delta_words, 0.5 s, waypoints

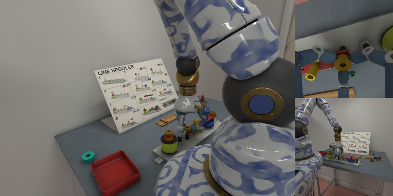R 123 337 531, 0 100 0, -100 0 9, 26, tips 0 -22 131, 18 10 131, -19 10 131. Base. Camera 1185, -3 35 94, 100 8 0

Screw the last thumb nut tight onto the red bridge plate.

R right 0 ccw 6 close 19t500508498i493496496m507497496 B500500500
